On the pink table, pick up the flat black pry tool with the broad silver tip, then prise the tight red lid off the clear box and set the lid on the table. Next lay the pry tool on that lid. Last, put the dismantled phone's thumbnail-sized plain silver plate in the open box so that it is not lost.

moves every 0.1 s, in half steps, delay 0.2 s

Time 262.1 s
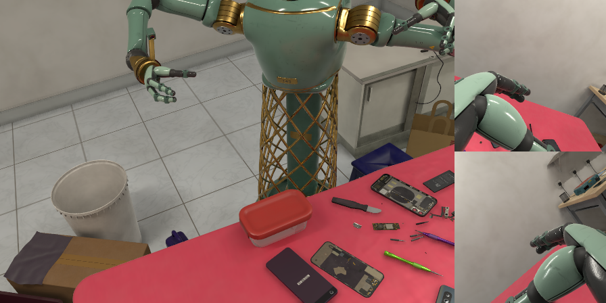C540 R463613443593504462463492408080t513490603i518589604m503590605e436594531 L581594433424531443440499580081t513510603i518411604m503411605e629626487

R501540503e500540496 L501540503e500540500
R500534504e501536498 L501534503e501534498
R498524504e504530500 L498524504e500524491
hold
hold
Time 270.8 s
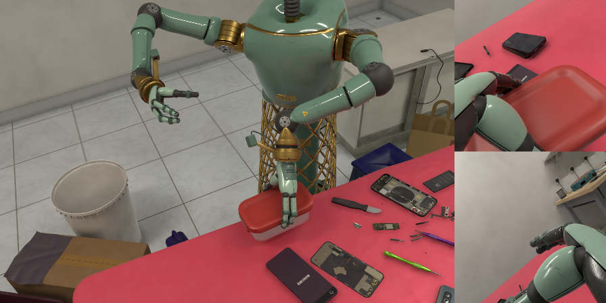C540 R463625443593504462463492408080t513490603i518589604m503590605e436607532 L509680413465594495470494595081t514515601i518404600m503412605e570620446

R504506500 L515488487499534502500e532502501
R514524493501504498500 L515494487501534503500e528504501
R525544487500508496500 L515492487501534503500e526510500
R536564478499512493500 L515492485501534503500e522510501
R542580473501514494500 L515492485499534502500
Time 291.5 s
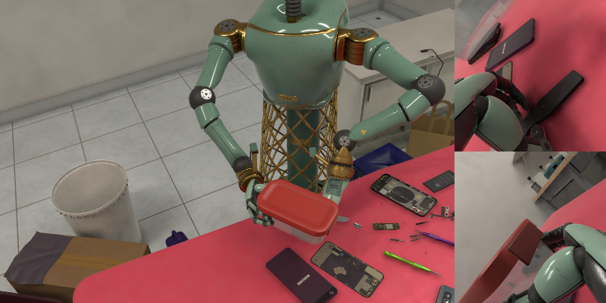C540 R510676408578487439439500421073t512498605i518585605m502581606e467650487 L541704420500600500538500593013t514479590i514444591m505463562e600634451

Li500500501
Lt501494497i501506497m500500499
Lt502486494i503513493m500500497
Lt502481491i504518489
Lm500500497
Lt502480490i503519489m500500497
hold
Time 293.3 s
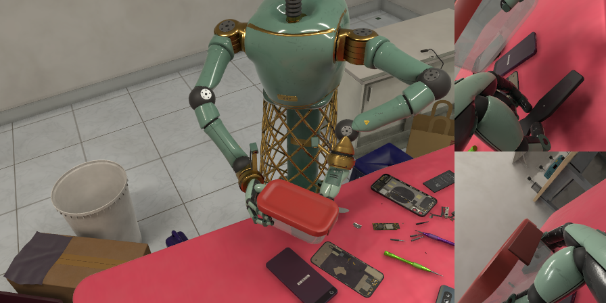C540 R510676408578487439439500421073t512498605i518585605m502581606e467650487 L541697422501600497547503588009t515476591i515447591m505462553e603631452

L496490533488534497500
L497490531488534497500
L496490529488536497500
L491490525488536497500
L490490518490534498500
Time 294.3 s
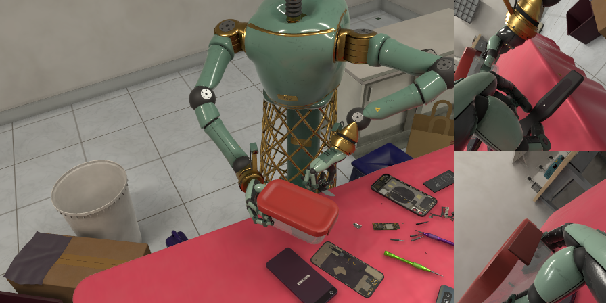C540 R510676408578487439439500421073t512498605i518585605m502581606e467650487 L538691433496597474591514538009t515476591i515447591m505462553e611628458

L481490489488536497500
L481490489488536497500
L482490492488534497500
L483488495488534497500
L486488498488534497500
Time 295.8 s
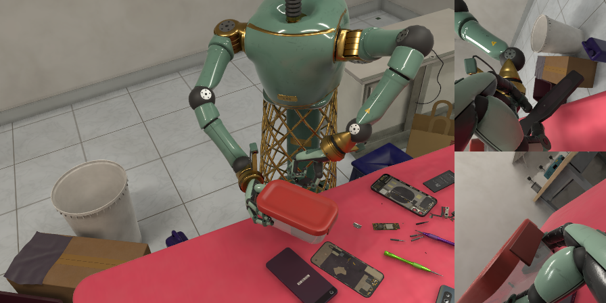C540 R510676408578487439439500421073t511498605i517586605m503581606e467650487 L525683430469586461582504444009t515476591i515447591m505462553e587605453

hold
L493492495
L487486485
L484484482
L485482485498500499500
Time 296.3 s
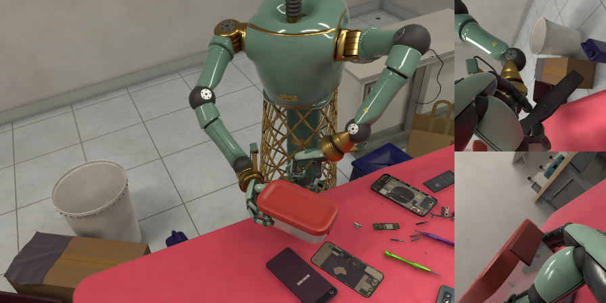C540 R510676408578487439439500421073t511498605i517586605m503581606e467650487 L524682429469587461582504443009t515476591i515447591m505462553e586604453

L488482488
L491484490501500498500
L494486493503500497500
L495488496505500498500t500480488
R500500504500498500500 L496488498509500495500
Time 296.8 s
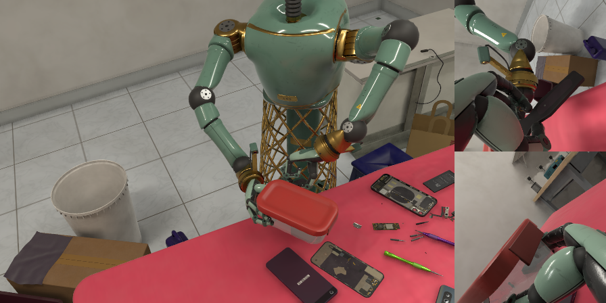C540 R510676408578487439439500421073t512498605i517586605m503581606e467650487 L521678424470587462582503442009t515476591i515447591m505462553e580601454

L498490499510500491500
L497490501513500490500
L499488502513500490500
Rt496537496i501479503 L499490502513500490500
L500490500513500490500
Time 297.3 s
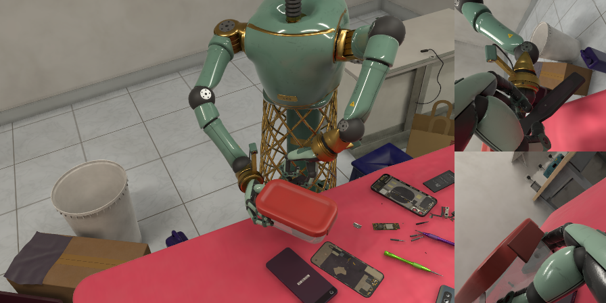C540 R510676407579487440439501421072t516499605i516586605m503581606e467650487 L521675424476593471582503442009t515476591i515446592m505462553e573599455

L500490500516500489500
Rt495536496m502480498 L499490502516500489500
L498492504513500490500
Rt494535496 L500492504513500490500
L502492505513500490500
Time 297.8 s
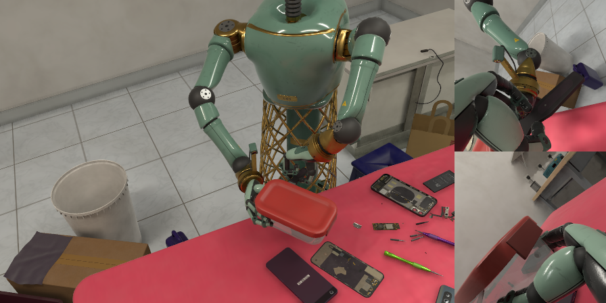C540 R510676407579487439439501421072t515500605i517587605m503582606e467650487 L521673425485598485582503442009t516476591i515446592m505462553e566599455

L502494505511500490500
L500496504507500494500
hold
hold
L504504511
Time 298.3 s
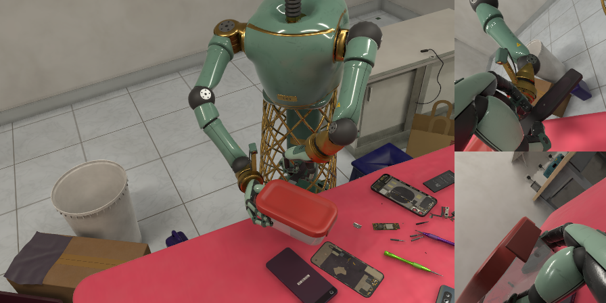C540 R510676407579487440439501421072t510500605i518586605m504583606e467650487 L522672426492600494582503443009t516476591i515446592m505462553e562601455

Rt501535497 L511508520
L521510533
Rt505536497 L527510538503496499500
L529510524503486497500
L530512502503476497500
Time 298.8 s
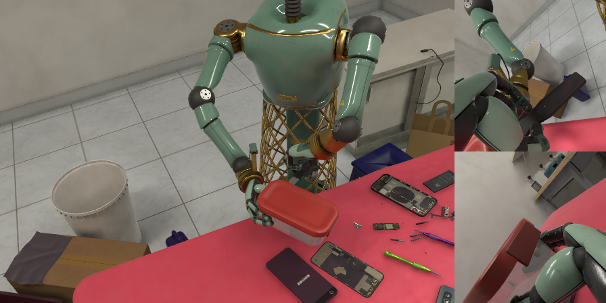C540 R510676408579487440439501420072t508499604i519585605m504582606e467650487 L525674430492600494582503443009t514476591i515446592m505462553e564598456

Rt505537497i498481503m500480498 L527512488503468499500
L528512482503466499500
L531508483503466499500
L535506485500464500500
L537504486500464500500
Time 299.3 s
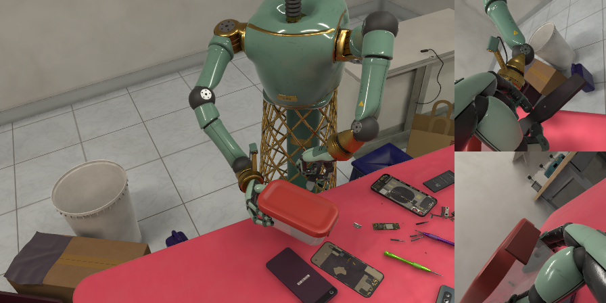C540 R510676408579487440439501420072t510499605i518586605m503582606e467650487 L534677428495600496594504467009t514476591i515446592m505462553e570596457

Rt505537497 L539502486503466499500
L539502486503466499500
L537504486501464498500
L533506484501464498500
L530508482501466498500
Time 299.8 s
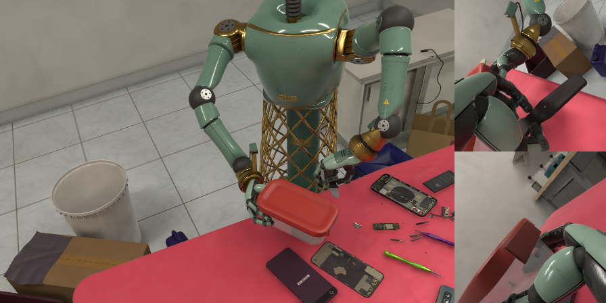C540 R510676408579487440439500420073t512498605i518586605m503582606e467650487 L545679423496600496600504501009t514476591i515446592m505462553e577595458

L528510480501466498500
L525510478502464501500
L523512477502464501500
L523512477501466498500e514514493
L523512477501466498500
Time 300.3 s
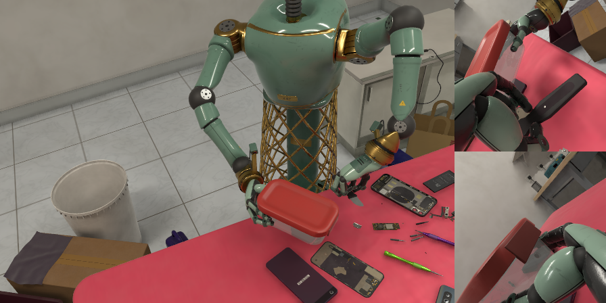C540 R510676408579487440439500420072t513498605i518586605m503582606e467650487 L553681417497600497594503535009t514476591i515446592m505462553e583596458

L522510479501464498500
L520512478501464498500
L517514475500466500500
L513516471500464500500
L511520470500464500500
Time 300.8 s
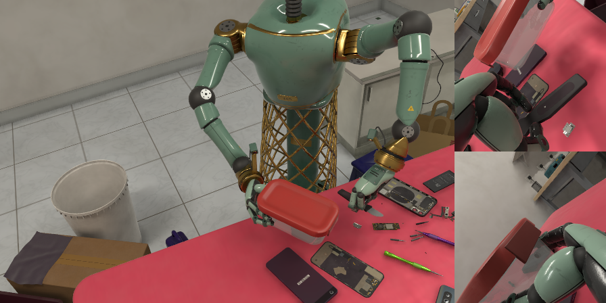C540 R510676408579487440439500420072t513498605i518586605m503582606e467650487 L559685410499600498577502564009t513476591i515446592m505462553e587598457

L506522470500466500500e521538483
L505524474501466498500e545554487
L507528475501468498500e553570488
L509534475500472500500
L506540487500482500500
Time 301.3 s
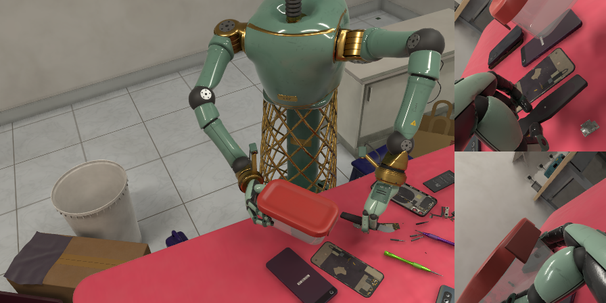C540 R510676408579487440439501420072t513498605i518586605m503581606e467650487 L562692401500600500551500586009t513476591i515446592m505462553e594607454

R498498506 L498542499
L497534503
L498524506
L499512506
hold
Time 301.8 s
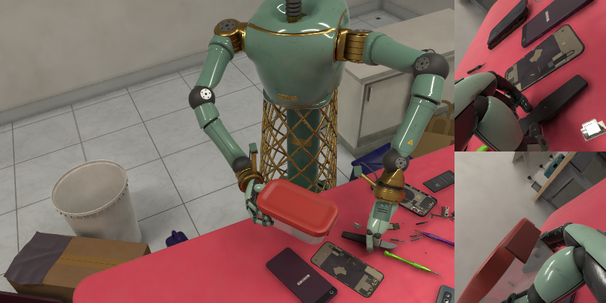C540 R510676408579487440439500420072t513498605i518586605m503581606e467650487 L563702397500600500542499591009t513476591i515446592m505462553e598621451

hold
hold
Rt502537497i498481503m501481499
L498500506
L497500507
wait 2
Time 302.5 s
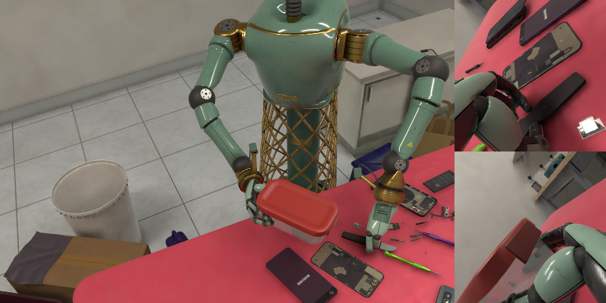C540 R510676408579487440439500420072t513498605i517586605m503581606e467650487 L563703397500600500542500591009t513476591i515446592m505462553e599622451

hold
Lt501490495i502511494
Lt499500500i500501500
Lt500502500i500499500
Lt500503500i500497500
Lt500504500i500496500
Rt501537497 Lt499507500i499493499m500501502
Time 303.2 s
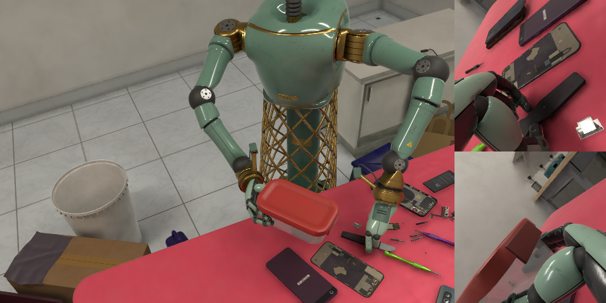C540 R510676408579487440439500420072t513498605i517586605m503581606e467650487 L562703397500600500542500591010t513477591i514445592m505462553e599622451

Lt500504500m500500505
Lm500500505
Lt501500499i500499500m500500505
Lm500501504
Lm500501504
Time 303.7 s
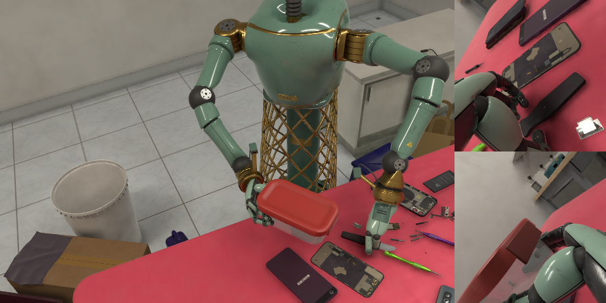C540 R510676408579487440439500420072t512498605i517586605m503582606e467650487 L562703397500600500542500591020t513483591i514438591m505463557e599622451

hold
L498488506
L498466506
L495440507498500499500
L488420508497502497500
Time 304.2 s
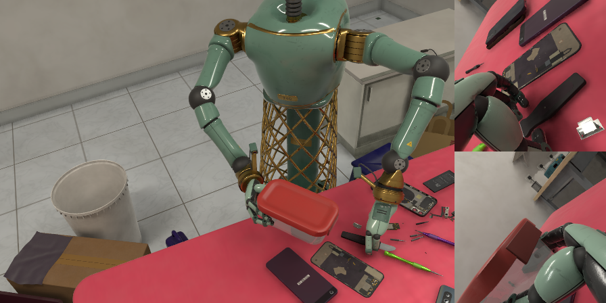C540 R510676408579487440439500420072t512498605i517586605m503582606e467650487 L562702397500600500542500591019t513483590i514438591m505464562e599622451

L481408509497504497500
L477402507497506497500
L474402509498506495500
L471402511498506495500
L459408513496508494500
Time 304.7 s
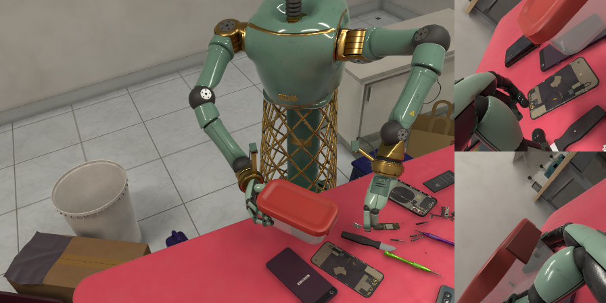C540 R510676408579487440439500420072t512498605i517586605m503582606e467650487 L559679398502600498544501590019t513483590i514438591m505464562e597605456

L440420513496508494500e470478504
L420442513496508494500e449482493
L406468516496508494500e429484489
L399486517496508494500e419492486
L399496517496508494500e417502486
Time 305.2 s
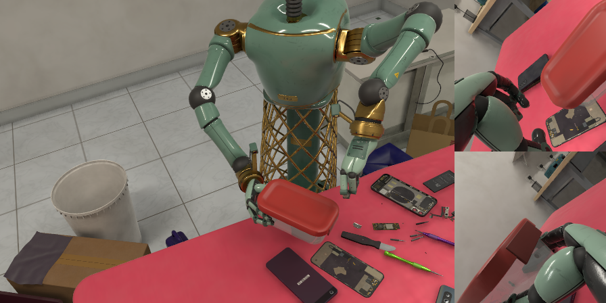C540 R510676408579487440439500420072t512498605i517586605m503582606e467650487 L545656400508599494551501586019t513483590i514438591m505464562e591595460

L411502514495508496500
L432504512496506498500
L457502509
hold
L498500504
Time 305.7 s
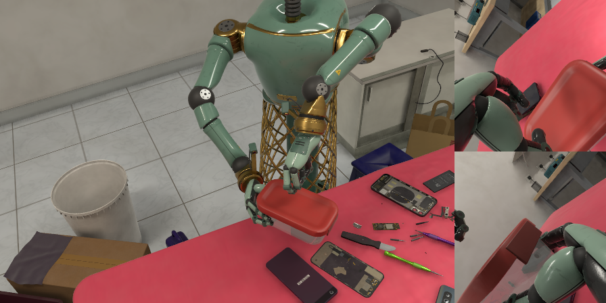C540 R510676408579487440439501420072t512498605i517586605m503582606e467650487 L520655403514599490556501583019t513483590i514438591m505464562e570594458

L501500503498500499500
hold
hold
hold
hold
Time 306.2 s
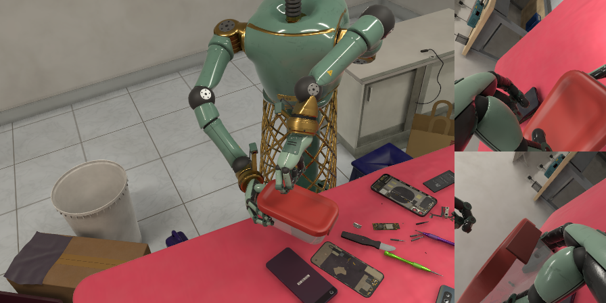C540 R510676408579487440439500420072t512498605i517586605m503582606e467650487 L518655403514598489557501582019t513483590i514438591m505464562e568594459

L503500503
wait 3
Lt500501501i500498501
Lt501509508i499487505m499496510
Lt501523512i501470505m498478529
Lt500536505i503461499m498445532
Lt498539491i505467493m499433517
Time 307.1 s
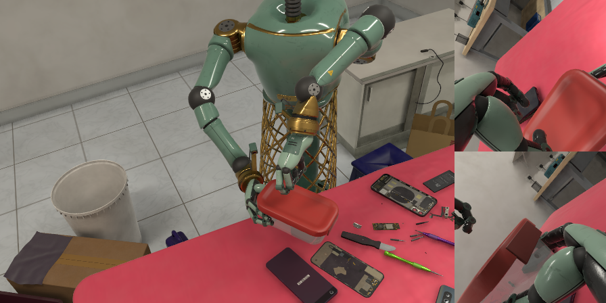C540 R510676408579487440439500420072t512498605i517586605m503582606e467650487 L518655403514599489557501582024t514485593i513434594m505463565e568594459

Lt497526487m500451500
Lt499513490m501477494
Lm500490495
Li500499499
L502510501t501495504i500505504m500503503
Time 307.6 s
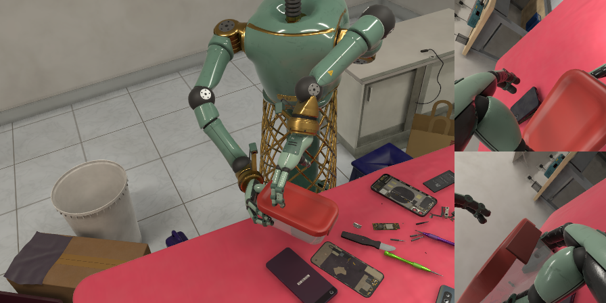C540 R510676408579487440439500420072t512498605i517586605m503582606e467650487 L518655403514599489557501582081t512529591i518391590m503395593e568594459

L504526500502502501500t500495505i500505504m500504504
L505538498504502502500i500505504m500505504
L506546496t500498502i500505504m500505504
L505544498t500499501i500504503m500505503
L504538502500500500500t500499501i500504503
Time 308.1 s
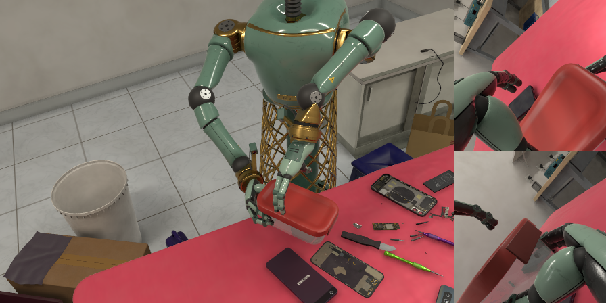C540 R510676408579487440439500420072t512498605i517586605m503582606e467650487 L519660402513599491557500582081t513526593i518395594m503394595e568596457

L503524503t500497501i500502501m500502501
L503510503t500497502i501500500m500499500
L500502504500500500500t500498501i500502501m500501501
Lt500501500i500500501m500500501
Li500501500m500501500
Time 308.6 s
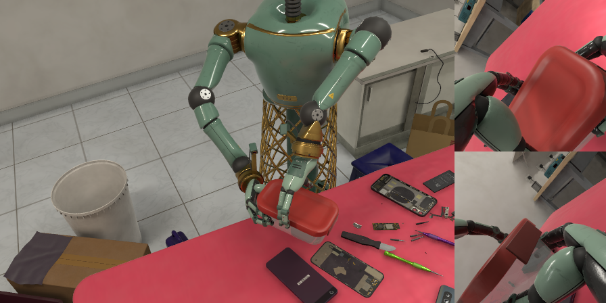C540 R510676408579487440439500420072t512498605i517586605m503582606e467650487 L520669401513599491557500582081t513523595i518400597m503399598e566599455

Lt500501500i500503502m500503502
Lt500496502i500506503m500505503
Lt500495503i500504503
Lt500495503i500499500m500505503
Lt500496502m500505503
Li500499499m500505503
